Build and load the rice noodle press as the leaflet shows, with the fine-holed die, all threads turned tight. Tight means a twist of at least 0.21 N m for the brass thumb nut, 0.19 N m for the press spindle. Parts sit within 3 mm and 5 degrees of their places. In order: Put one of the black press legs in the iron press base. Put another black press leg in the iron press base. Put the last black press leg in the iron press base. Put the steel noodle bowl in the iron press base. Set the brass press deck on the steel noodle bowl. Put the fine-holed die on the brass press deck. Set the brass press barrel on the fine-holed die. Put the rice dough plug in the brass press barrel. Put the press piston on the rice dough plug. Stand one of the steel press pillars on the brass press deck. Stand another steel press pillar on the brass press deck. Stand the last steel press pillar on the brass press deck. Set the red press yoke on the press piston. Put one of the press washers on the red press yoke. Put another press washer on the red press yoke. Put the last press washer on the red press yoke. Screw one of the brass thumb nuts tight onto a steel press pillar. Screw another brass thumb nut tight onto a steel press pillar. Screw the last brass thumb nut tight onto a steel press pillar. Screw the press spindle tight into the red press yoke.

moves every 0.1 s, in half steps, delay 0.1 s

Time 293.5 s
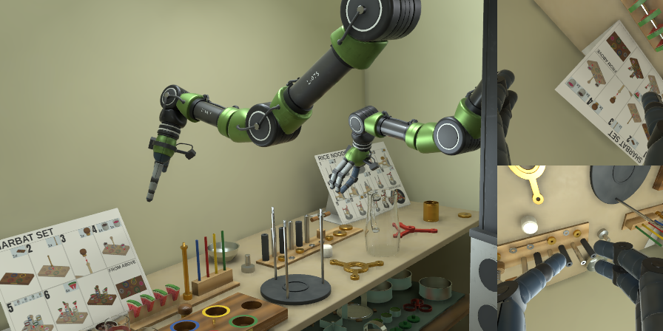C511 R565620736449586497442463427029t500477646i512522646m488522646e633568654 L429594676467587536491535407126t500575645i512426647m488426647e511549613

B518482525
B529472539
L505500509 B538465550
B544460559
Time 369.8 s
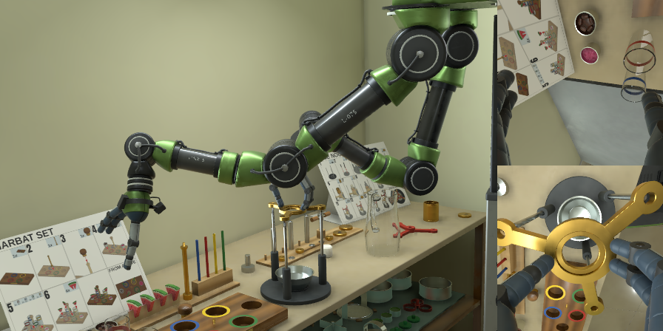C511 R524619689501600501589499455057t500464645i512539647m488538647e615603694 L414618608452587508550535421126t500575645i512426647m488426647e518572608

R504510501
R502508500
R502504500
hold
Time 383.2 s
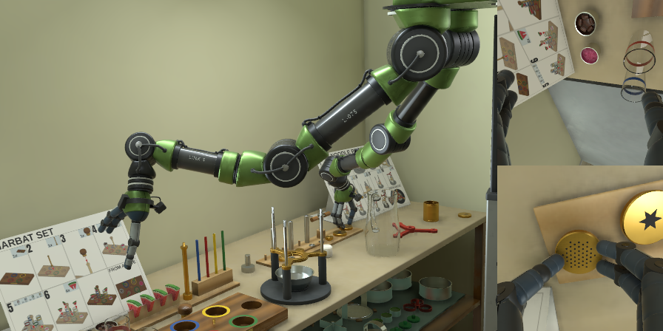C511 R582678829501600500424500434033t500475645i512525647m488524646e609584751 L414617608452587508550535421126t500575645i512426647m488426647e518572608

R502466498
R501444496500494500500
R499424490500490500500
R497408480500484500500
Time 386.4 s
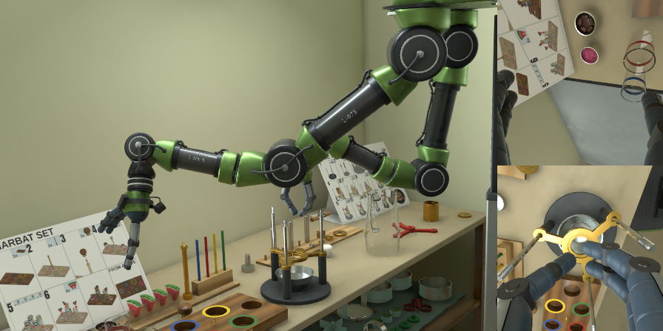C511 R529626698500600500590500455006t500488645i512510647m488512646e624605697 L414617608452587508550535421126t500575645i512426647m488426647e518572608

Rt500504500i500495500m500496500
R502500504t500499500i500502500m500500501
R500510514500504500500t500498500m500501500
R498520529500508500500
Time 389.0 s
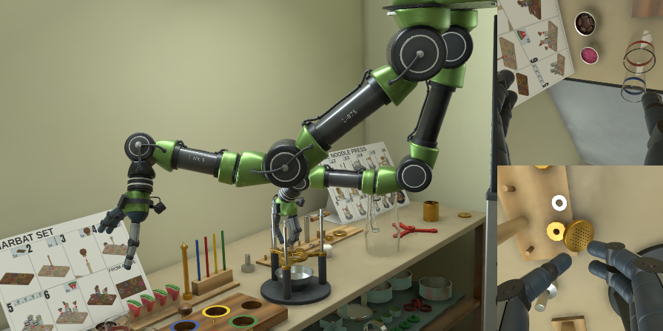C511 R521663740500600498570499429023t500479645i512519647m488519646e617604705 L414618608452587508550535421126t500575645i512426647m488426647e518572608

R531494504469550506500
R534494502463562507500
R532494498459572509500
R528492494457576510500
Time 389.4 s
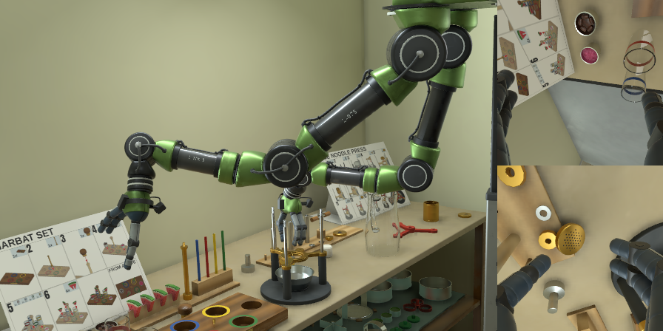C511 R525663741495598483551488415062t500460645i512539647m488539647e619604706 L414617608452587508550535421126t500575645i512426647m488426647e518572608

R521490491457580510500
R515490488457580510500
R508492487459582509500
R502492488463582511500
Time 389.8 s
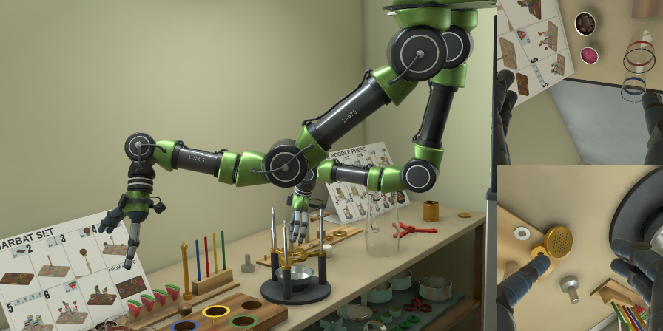C511 R528661739477591466511468406063t500459645i512540647m488540646e622605706 L414617608452587508550535421126t500575645i512426647m488426647e518572608

R498494488465584511500
R495494489467584510500
R491494491469584512500
R489496493471586512500
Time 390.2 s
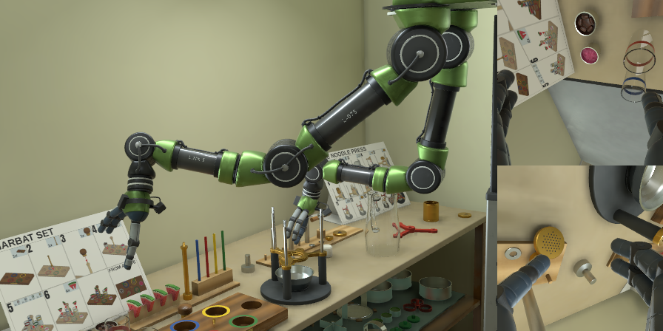C511 R527660737455582464472449419063t500459645i512540647m488540646e626606705 L414617608452587508550535421126t500575645i512426647m488426647e518572608

R487498496471586512500
R486498498473586513500
R486500500473586513500
R488500502476588515500
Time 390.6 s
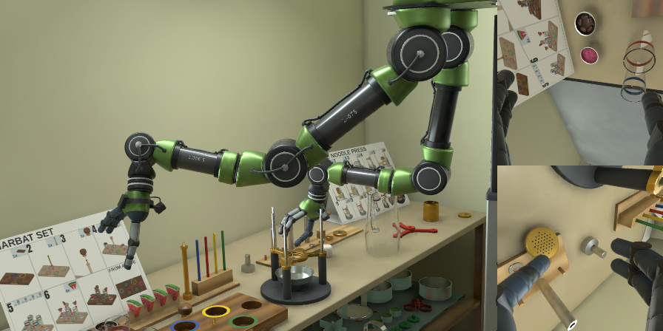C511 R524659736435573479443435450063t500459645i512540647m488540646e629606703 L414617608452587508550535421126t500575645i512426647m488426647e518572608

R490498503476588515500
R492498503476586517500
R495498507474586517500
R497498506472586518500
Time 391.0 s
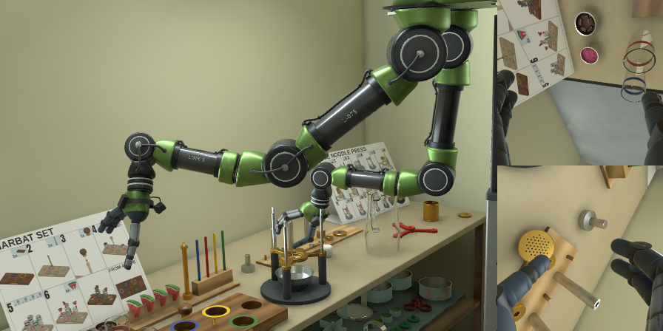C511 R522659737425566504434425491063t500459645i512540647m488540646e633607701 L414617608452587508550535421126t500575645i512426647m488426647e518572608

R501498508470586518500
R503500506468584520500
R507500505466584520500
R508500503464582519500
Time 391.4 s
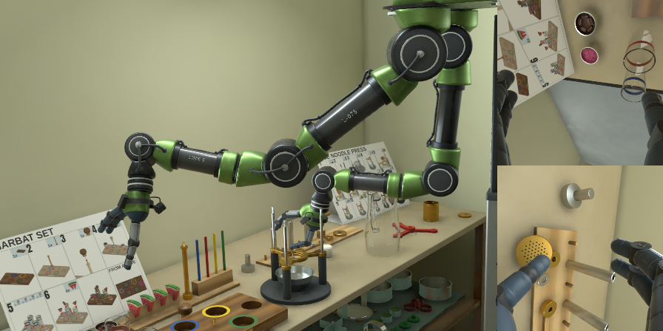C511 R521659739427561531448421533063t500459645i512540647m488540646e635607700 L414617608452587508550535421126t500575645i512426647m488426647e518572608

R510502501462582519500
R510504499460580517500
R512508496458578517500
R511510493454578518500
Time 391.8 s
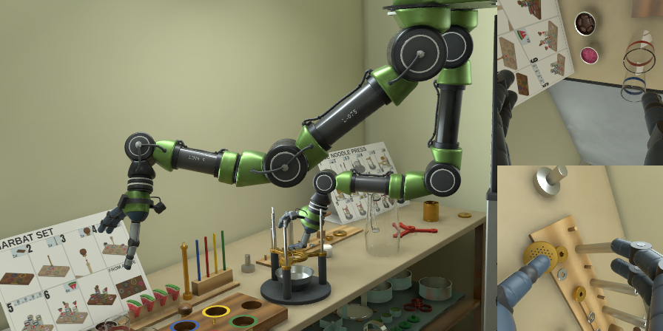C511 R522659739440562550479428566063t500459645i512540647m488540646e636607700 L414617608452587508550535421126t500575645i512426647m488426647e518572608

R511512491452576516500
R509514489450574517500
R504516487447572515500
R502518488447570515500
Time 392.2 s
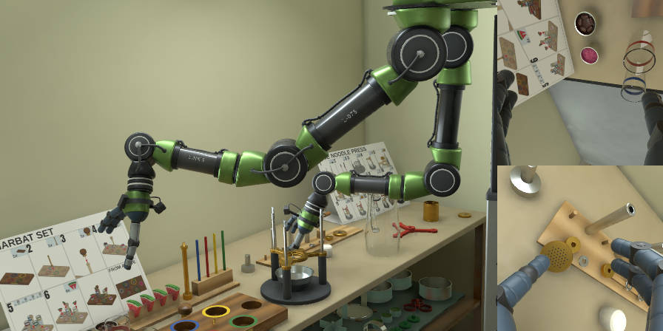C511 R524662738457572555518448583063t500459645i512540647m488540646e635607700 L414617608452587508550535421126t500575645i512426647m488426647e518572608

R498524488451562512500
R499530490457552512500
R499536492469538508500
R499540496478524505500
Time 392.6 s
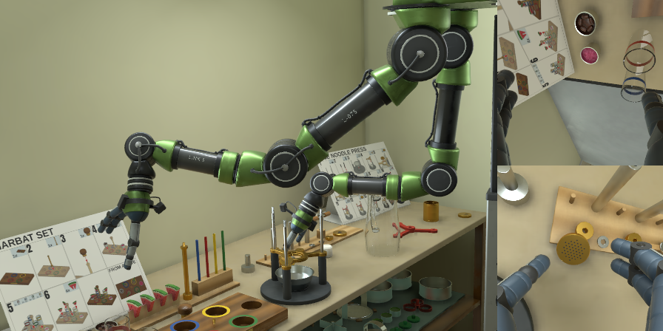C511 R524666736470583547552474581063t500459645i512540647m488540646e633607700 L414617608452587508550535421126t500575645i512426647m488426647e518572608

R502532498
hold
hold
R502500502500500502500
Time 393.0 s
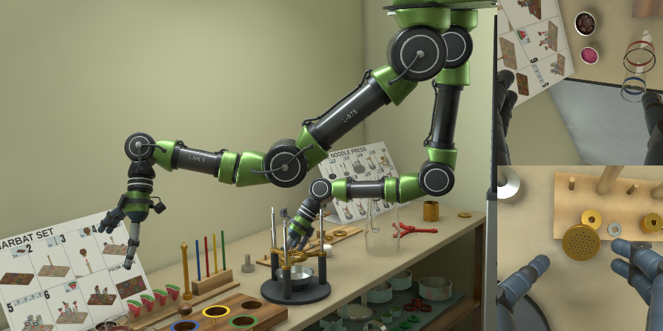C511 R524671735473587542561482577063t500459645i512540647m488540646e632606701 L414617608452587508550535421126t500575645i512426647m488426647e518572608

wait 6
R502500502
hold
hold
hold
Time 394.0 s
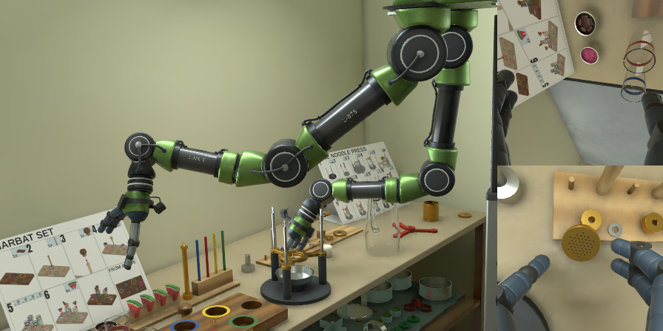C511 R524672735472587542561482577063t500459645i512540647m488540646e632607701 L414617608452587508550535421126t500575645i512426647m488426647e518572608

R499508508
R494516515
R489526524
R487528524
R490528519
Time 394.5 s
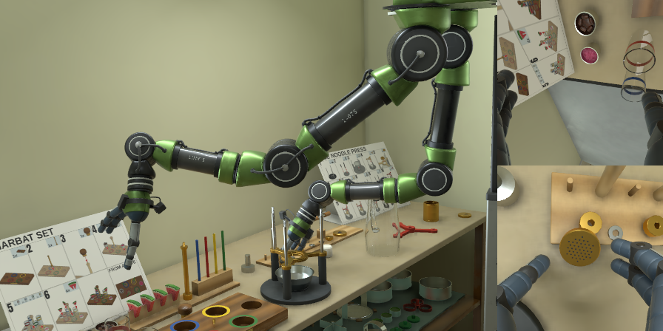C511 R523674737472587542561482577063t500459645i512540647m488540646e630606702 L414617608452587508550535421126t500575645i512426647m488426647e518572608

R495526511
R502524504
R502520500502500500500
hold
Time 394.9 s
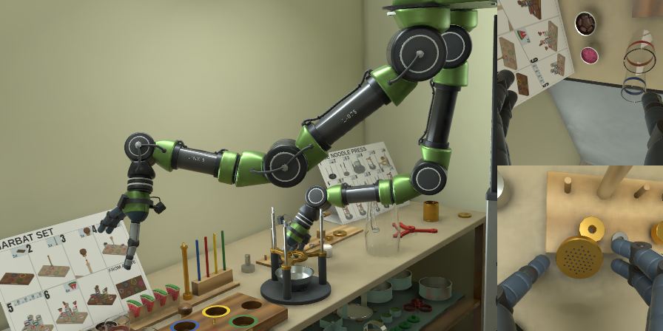C511 R521679740472587542561482577063t500459645i512540647m488540646e627606703 L414618608452587508550535421126t500575645i512426647m488426647e518572608

hold
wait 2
Rt500505500i500495500m500495500
hold
Rt500505500i500495500m500495500
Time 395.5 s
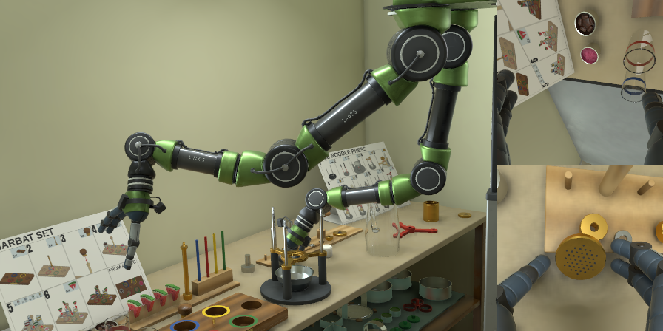C511 R521680740473586542561482577062t500460645i512539647m488539647e627606703 L414617608452587508550535421126t500575645i512426647m488426647e518572608

Rt500505500i500495500m500495500
Rt500505500i500495500m500495500
Rt500505500i500495500m500495500
Rt500501500i500495500m500495500
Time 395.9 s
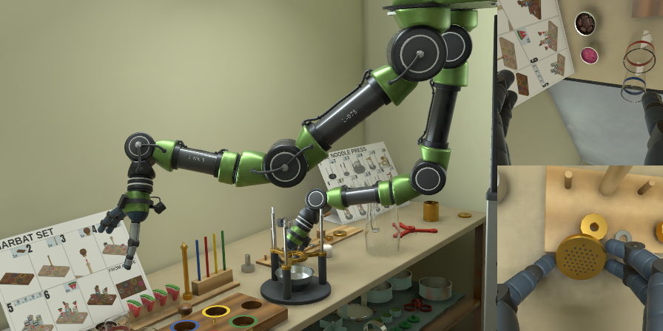C511 R521680740473586542561482577050t500466645i512533647m488533647e627606703 L414617608452587508550535421126t500575645i512426647m488426647e518572608

Rt500499500i500499500m500495500
Rt500506499i500496499m500497499
Rt500513497i500492498m500494498
Rt500518495i500488497m500490497
Rt500516496m500489498
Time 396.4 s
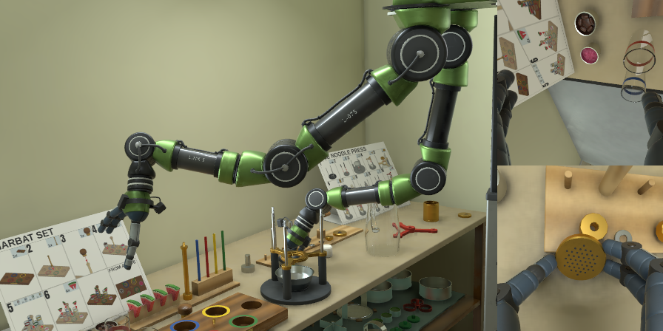C511 R521680740473586542561481577045t500469645i512531647m488530646e627606703 L414617608452587508550535421126t500575645i512426647m488426647e518572608

Ri500487497m500488498
hold
hold
R502484502
R502464500498500500500
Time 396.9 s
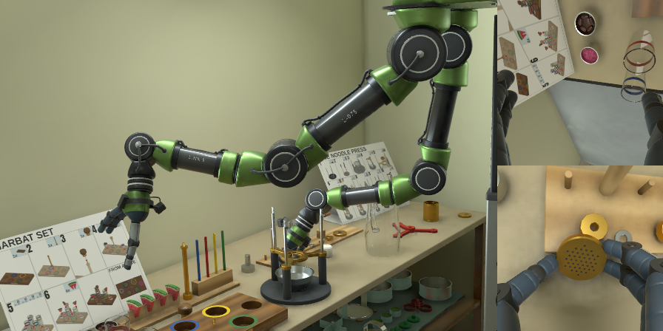C511 R521680740473586542561481577044t500469645i512531647m488530647e627606703 L414617608452587508550535421126t500575645i512426647m488426647e518572608

R503436492496496497500
R503414479493490493500
R506390453488480485500
R507376427483472480500
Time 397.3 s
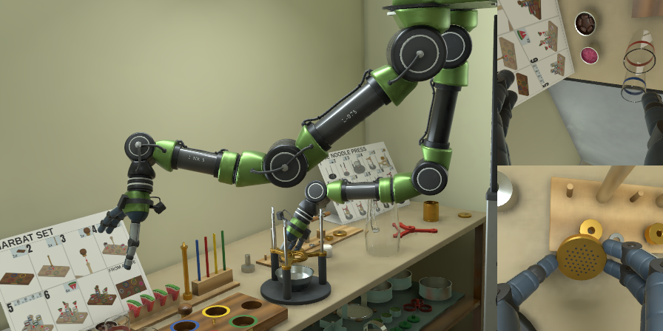C511 R521672738473587540559482579044t500469645i512531647m488530647e628606702 L414617608452587508550535421126t500575645i512426647m488426647e518572608

R509370398481466474500
R509372378478462473500
R509380364476460471500
R509392354474456469500
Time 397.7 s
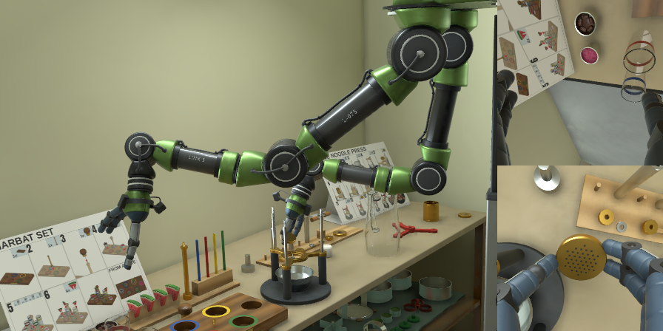C511 R522653724478594527543484589044t500469645i512531647m488530647e626606702 L414617608452587508550535421126t500575645i512426647m488426647e518572608

R511424347471454465500
R511462349471452465500
R509516382474460469500
R506558421481470478500
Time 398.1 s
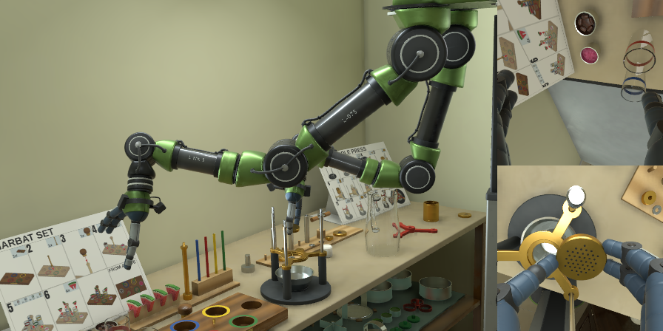C511 R524639700490599509517492598044t500469645i512531647m488530647e616604701 L414617608452587508550535421126t500575645i512426647m488426647e518572608

R505574459488482485500
R504564481
R503540496
hold
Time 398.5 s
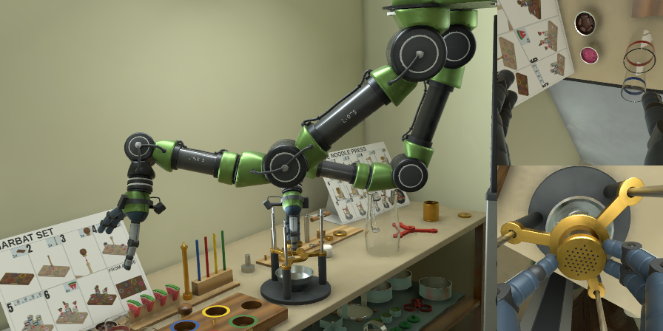C511 R524649689500600501504499600044t500469645i512531647m488530647e611602700 L414618608452587508550535421126t500575645i512426647m488426647e518572608

R504506499498500500500
hold
hold
hold
